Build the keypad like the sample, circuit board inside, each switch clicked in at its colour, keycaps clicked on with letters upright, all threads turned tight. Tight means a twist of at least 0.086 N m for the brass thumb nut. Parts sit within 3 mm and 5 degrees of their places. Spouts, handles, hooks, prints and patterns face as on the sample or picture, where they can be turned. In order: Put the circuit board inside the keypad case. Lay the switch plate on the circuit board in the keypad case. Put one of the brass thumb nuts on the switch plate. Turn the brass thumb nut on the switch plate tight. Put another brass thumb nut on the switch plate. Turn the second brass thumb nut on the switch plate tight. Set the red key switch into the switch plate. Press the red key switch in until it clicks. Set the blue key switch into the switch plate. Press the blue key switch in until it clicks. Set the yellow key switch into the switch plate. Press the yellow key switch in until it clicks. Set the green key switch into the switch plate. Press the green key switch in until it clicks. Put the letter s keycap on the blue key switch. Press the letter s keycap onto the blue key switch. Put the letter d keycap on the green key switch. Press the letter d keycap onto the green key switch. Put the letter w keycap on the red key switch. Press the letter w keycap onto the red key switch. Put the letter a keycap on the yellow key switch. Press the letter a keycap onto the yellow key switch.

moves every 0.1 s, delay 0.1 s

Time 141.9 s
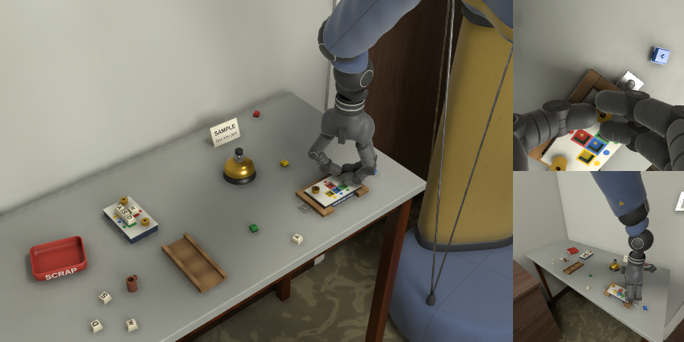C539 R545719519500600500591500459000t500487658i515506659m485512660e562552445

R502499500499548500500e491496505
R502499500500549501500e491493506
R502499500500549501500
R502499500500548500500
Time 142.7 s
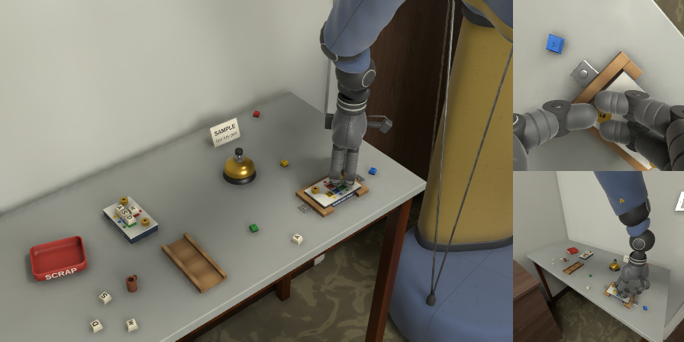C539 R547719519500600500471500404000t500487658i515506659m485512660e557548449

R501499500500523500500
hold
hold
Ri500499499m500497499
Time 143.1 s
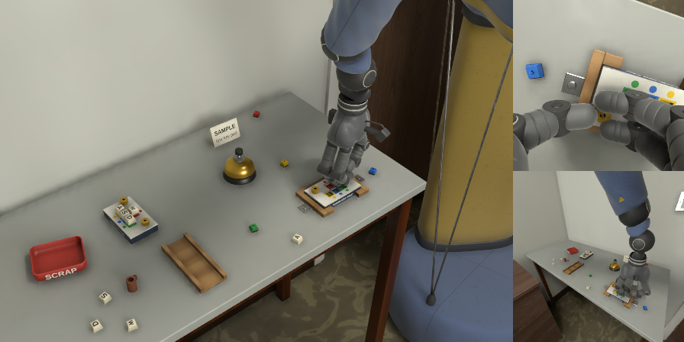C539 R547719519500600500438501421000t500487658i515506659m485512660e555546450

R500499500499498500500t500502499m500499499
R500499500499497500500t500499500i500501500m500501500
R499499500500495500500t500498500i500502500m500502500
R495498501500489500500t500497500i500504500m500504500
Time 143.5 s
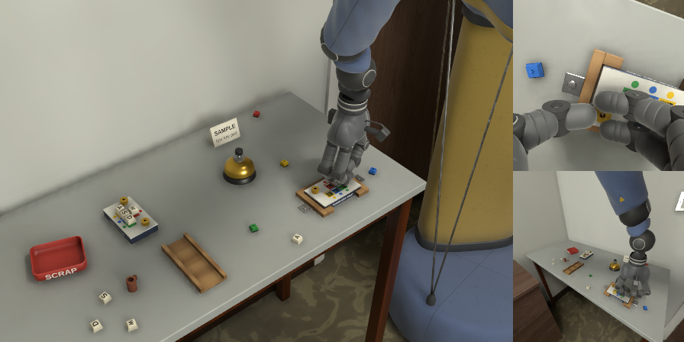C539 R547719519500600500440500420000t500486658i515506659m485512660e555547450

R492496503500482500500t500496500i500505500m500505500
R493497502500470500500t500494500i500513501m500506500
R494498500500459501500t500494500i500514501m500504500
R496499499500454500500t500495500i500515502
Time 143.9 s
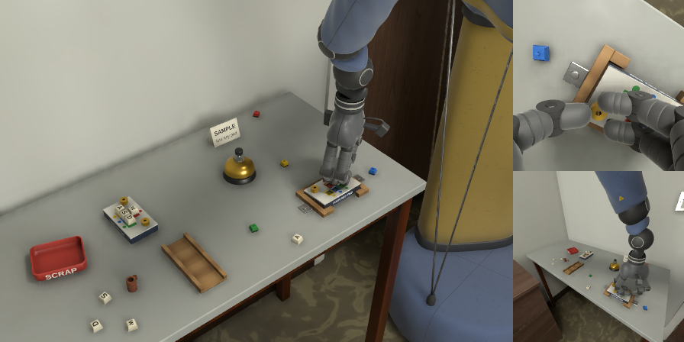C539 R545718519500600500463500407010t500481658i515510658m485517660e556547450

R500499499500453499500t500499500i500506501e506505496
R502499498500454500500t500502500i500499501
R503499498499455500500
R503498498500455500500i500497500e508505496
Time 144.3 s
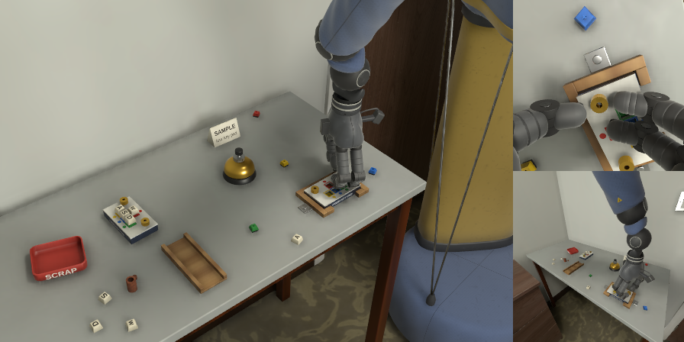C539 R544718518500600500531500405021t500477658i515522660m485519660e559549447

R502498499500454500500
R503499499500454500500
R503499500500454500500
R503499500500454500500
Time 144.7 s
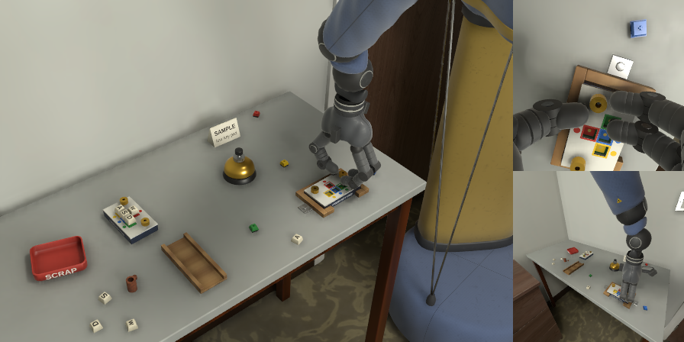C539 R545718517500600500584500445018t500479658i515520660m485519660e564550445

R504499501500455499500e506505496
R504499501500455499500e506505496
R503499502500454500500e505506497
R503499502500454500500
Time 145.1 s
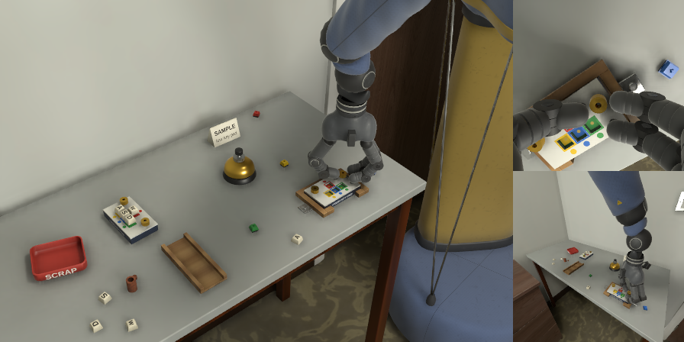C539 R546718516500600500599500510018t500479658i515520660m485519660e567553443

R504498502500455500500
R503498503500455500500
R503499503499455499500
R502499504500454499500e501508499
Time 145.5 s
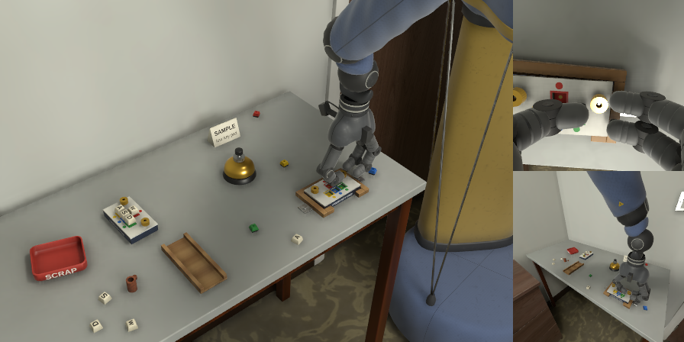C539 R547718517500600501571500571018t500479658i515520660m485519660e571556441

R502499504500454500500e502506499
R502499503500455500500
R502499503500455500500
R501498504500454499500
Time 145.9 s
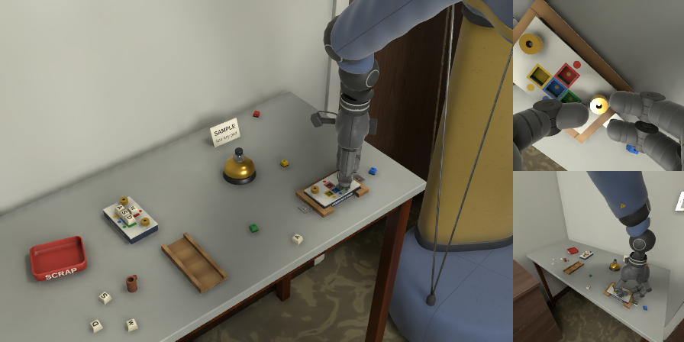C539 R548719518500600501510499599018t500479658i515520660m485519660e573558440

R500498504500454499500e497506501
R499499504499454500500e497505500
R498499504499454500500e501507498
R498499503500455500500e501506499
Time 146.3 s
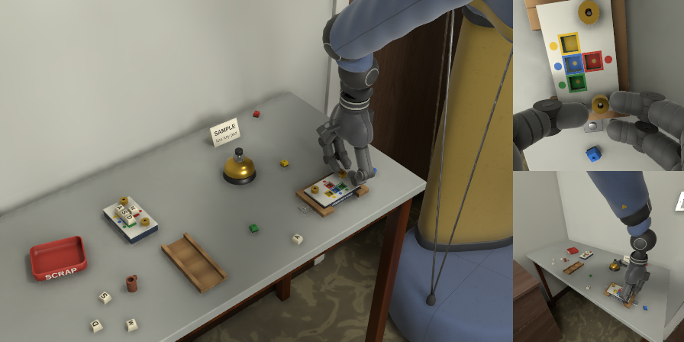C539 R548718519500600500445500584018t500479658i515520660m485519660e573561440

R499499502500455500500
R499499502500454499500
R498498502500454499500
R497499502500455500500
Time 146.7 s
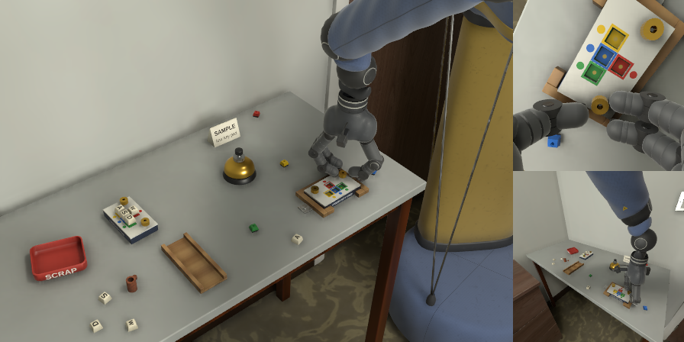C539 R547718520500600500405500530018t500479658i515520660m485519660e574563439

R498499501500456500500e502504499
R498499500500459500500
R499498500500467500500
R500498501500481500500
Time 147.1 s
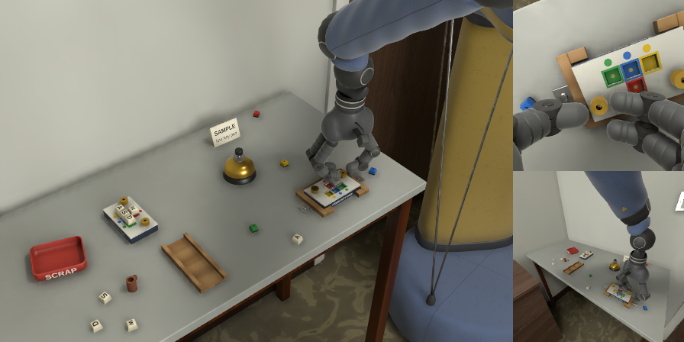C539 R545718520500600500406500466018t500479658i515520660m485519660e575565438

hold
hold
hold
Rt500504500i500495500m500495500
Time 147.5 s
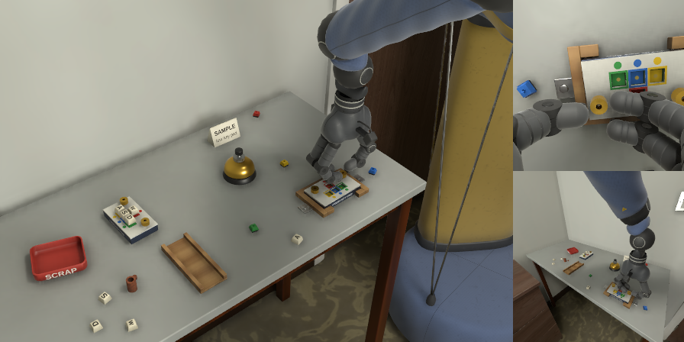C539 R545718520500600500413500451018t500479658i515520660m485519660e576566438

R500499502
Rt500504500i500495500
R501499501500501500500t500504500i500495500m500495500
R501499501500502500500i500499500m500495500
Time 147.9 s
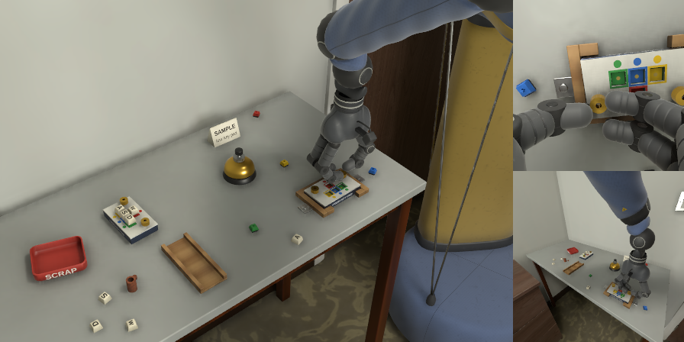C539 R545718520500600500413500451009t500483658i515515660m485515660e575566438

R501499501499506500500t500498500m500495500
R502499501499521500500i500500499m500495500
R503499501500537500500t500503498i500497498m500499499
R504499501500544500500t500510495i500492496m500495496e498496501
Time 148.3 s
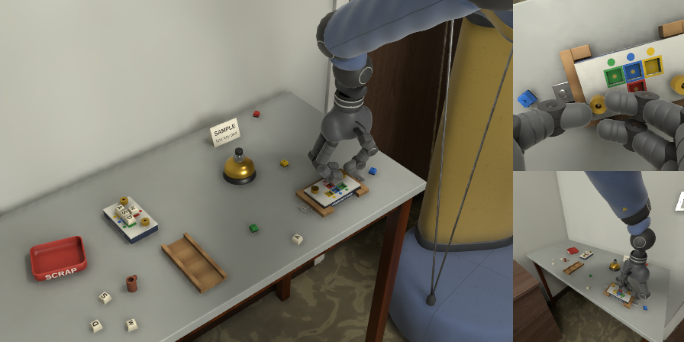C539 R545718520500600500404500472007t500482659i515515660m485509660e574565439

R504499501500546501500t500516492i500488494m500491494e496493502
R504499501500546501500t500516490i500485492m500490494e498494501
R503499501500546500500t500517490i500484492
R502499500500546500500i500482491m500496499
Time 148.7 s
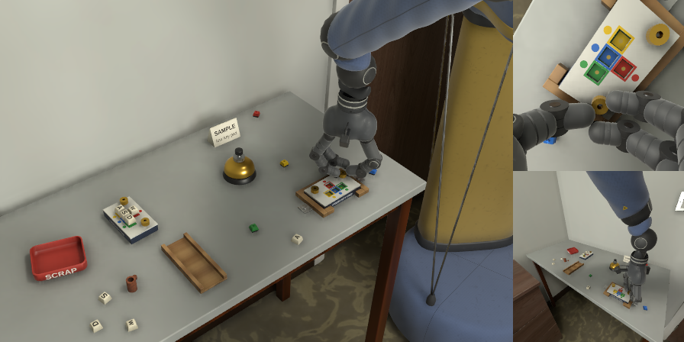C539 R547718520500600500408500539001t500485659i515516661m485501654e573563439

R502499500500546500500i500481491
R502499500500546501500m500497499e498497502
R502499500500546500500
R501500499500545500500
